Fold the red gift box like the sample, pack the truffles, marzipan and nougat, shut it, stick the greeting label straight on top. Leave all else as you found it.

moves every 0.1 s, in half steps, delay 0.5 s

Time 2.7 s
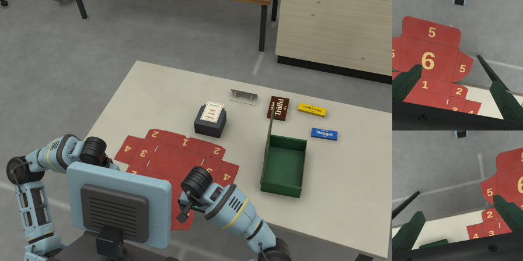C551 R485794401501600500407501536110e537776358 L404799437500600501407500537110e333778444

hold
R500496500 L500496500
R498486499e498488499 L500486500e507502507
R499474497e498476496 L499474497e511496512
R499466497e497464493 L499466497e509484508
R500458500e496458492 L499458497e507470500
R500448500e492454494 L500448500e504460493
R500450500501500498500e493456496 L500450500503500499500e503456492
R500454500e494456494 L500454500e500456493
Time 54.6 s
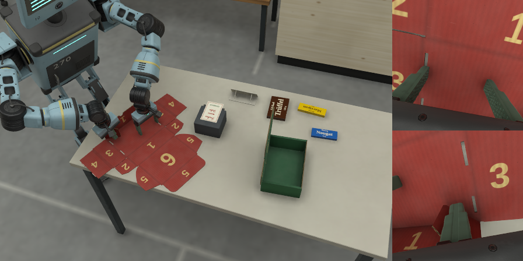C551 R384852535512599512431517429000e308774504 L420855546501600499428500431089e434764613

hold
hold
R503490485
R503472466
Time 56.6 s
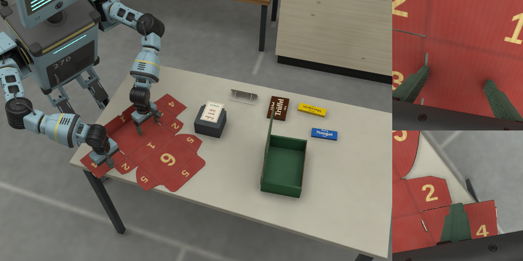C551 R387848489500600502430502428000e313774506 L420855546501600499428500431089e434764613

R503512499
hold
hold
R514508507
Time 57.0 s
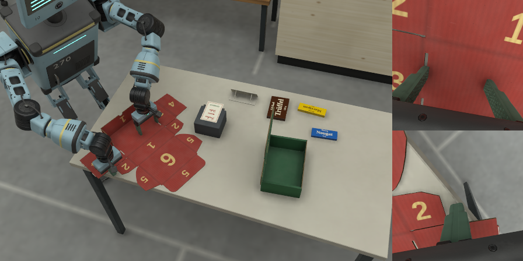C551 R387857486500600500430500428000e317780509 L420855546501600499428500431089e434764613

R523506516
R527506518
R518504512
R510502507
R510498507504500498500
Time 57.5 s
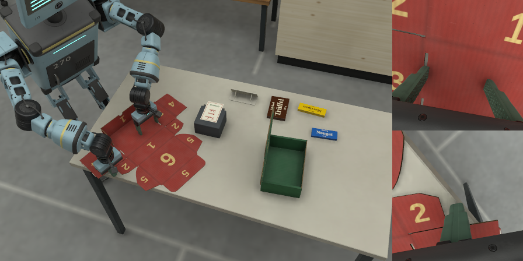C551 R387857486500600500430500428000e317781509 L420855546501600499428500431089e434764613

R510488507513500487500
R512478508523500477500
R512474511528500473500
R516474513529500471500
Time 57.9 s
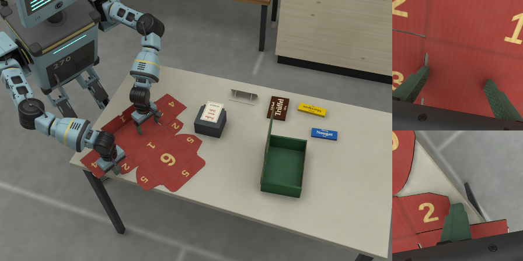C551 R390857488499600499430499428000e320781511 L420855546501600499428500431089e434764613

R519474515529500471500
R521474519528498473500
R524476521521498480500
R525480524512500489500
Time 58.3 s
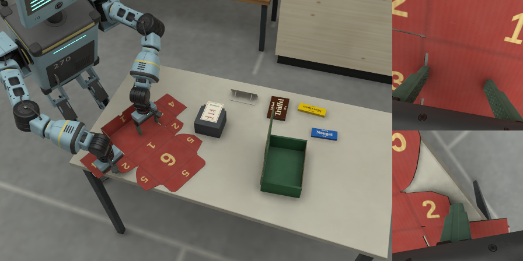C551 R391853488512599512431517430000e314781508 L420855546501600499428500431089e434764613

R528484526504500498500
R528486523497500505500
R530494527486500514500
R532500528478500522500e555466522
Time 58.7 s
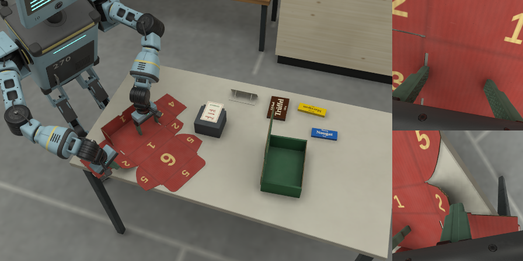C551 R393847491529591529436541435000e308784505 L420855546501600499428500431089e434764613

R535504530473500526500
R535508530473500526500
R536516533477500523500
R534524532482500519500
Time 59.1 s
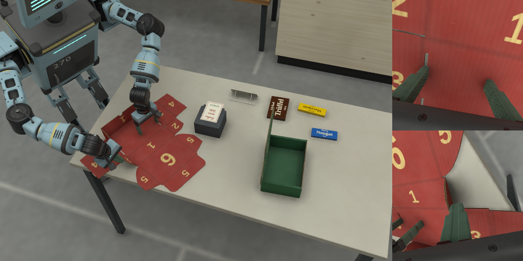C551 R398844496527592528436539434000e311782506 L420855546501600499428500431089e434764613

R530530527487500513500
R523534520489500509500
R517534514
R513532509
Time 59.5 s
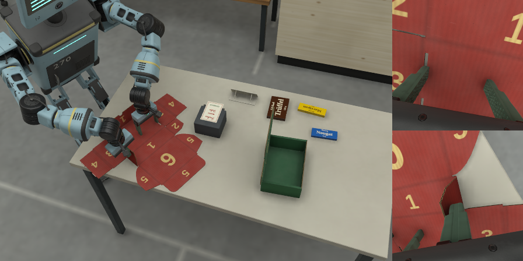C551 R405845503510599510431514429000e324776513 L420855546501600499428500431089e434764613

R508522503
R504514501
hold
hold
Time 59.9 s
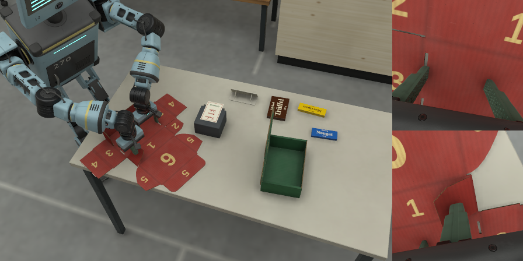C551 R411851509500600500430500428000e336778522 L420855546501600499428500431089e434764613

hold
R501484496
R496462495502500501540
R489434498 L498522506
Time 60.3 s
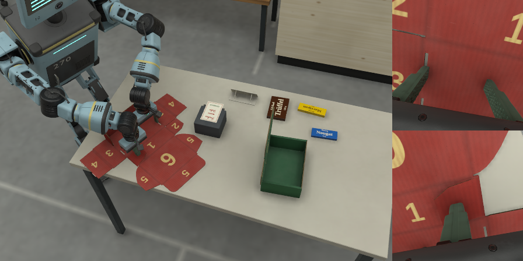C551 R412855510501600500430500428000e338781525 L420855546501600499428500431089e434764613

R484414506500500500540 L498512506502500501460
R471416522497500498540 L506492506502498501460
R458432542497500498540 L514472507502498501460
R447456558493500496533 L540452505502498501460
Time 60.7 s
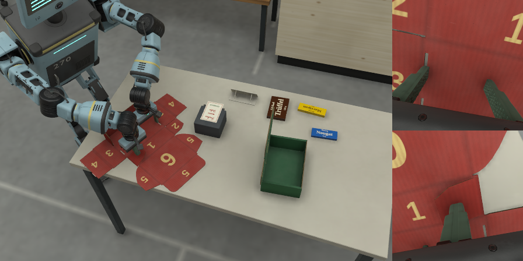C551 R411852509501600500430500428000e338780525 L420855546501600499428500431089e434764613

R441480574493500493500 L569444508500498500460
R452512576492500490500e461476479 L594456514500498500461
R472544563491502489500e486492493 L607476520500498500500
R495572547489500491500 L610500530
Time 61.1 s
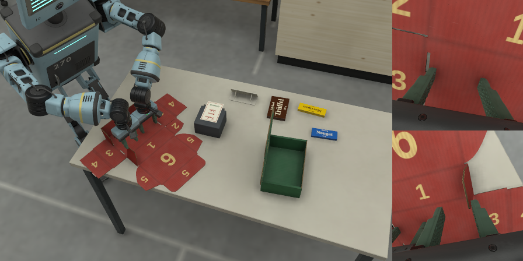C551 R406835513501600499430500428051e331769518 L421854547500600500429500430061e434764614

R514590533491500492500 L605518537
R519588522493500493500 L588532537
R513570513496500495500 L563542532
R504552505 L533546522
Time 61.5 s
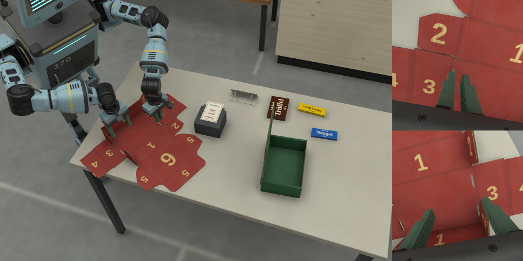C551 R395835529509599491430500429076e319760511 L440843550500600500430500429000e439760622

R500544500 L512542511
R501534498 L503534502
R500526500 L500524500
R500530500500500500500 L500518500
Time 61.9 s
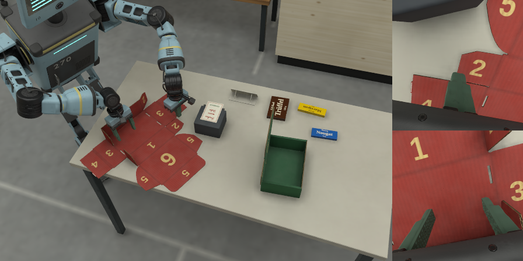C551 R398850534514598486430500428076e324766513 L458847556500600500430500429000e443765627

hold
hold
L493508488
L486506478
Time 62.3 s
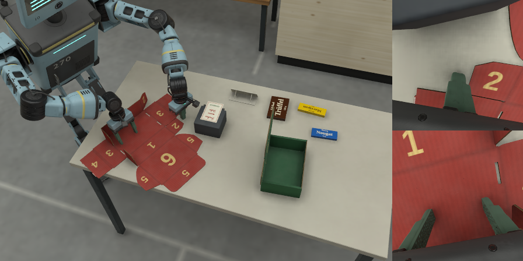C551 R398856534515598485430500429076e325771514 L461855559500600500430500429000e444770628

L482504473
L486504481
L493500488
L493496488498502503500
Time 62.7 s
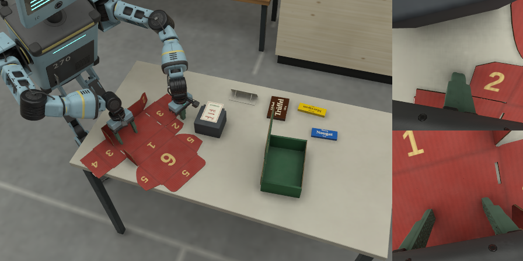C551 R398856534515598485430500429076e325771514 L461855558501600500430500428000e444771627

L493488488488500514500
L492478487477500523500
L488474485471500529500
L485472483471500529500e521504545
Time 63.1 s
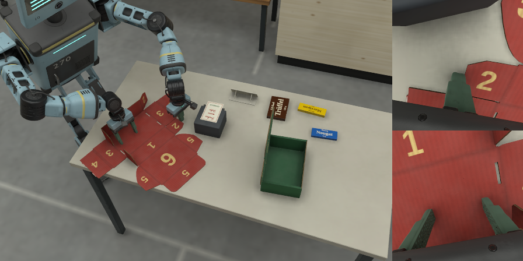C551 R398856534515598485430500429076e325771514 L459855556501600500430501428000e443771625

L482472481471500529500
L481472478472502527500
L479476477479502520500
L477480473489500512500
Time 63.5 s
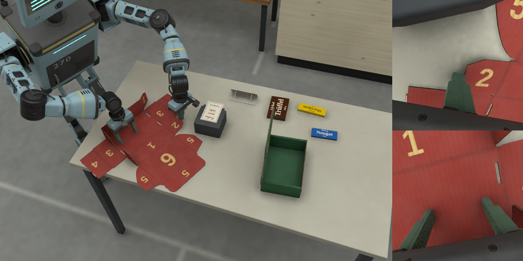C551 R398856534515598485430500429076e325771513 L458851556488599488431483429000e446772632

L474486471498500503500
L472492467504500498500
L472496467513500487500
L472498467522500478500
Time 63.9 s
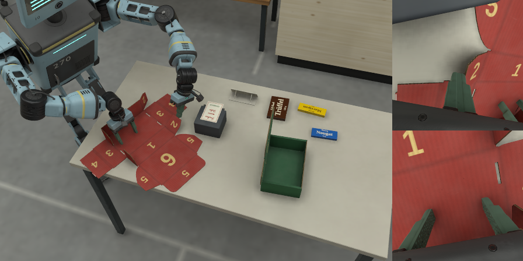C551 R398856534515598485430500429076e325771513 L456845553472591471436460435000e450773639

L471502464527500474500
L471508464527500474500
L469516463524500478500
L471524464519500482500
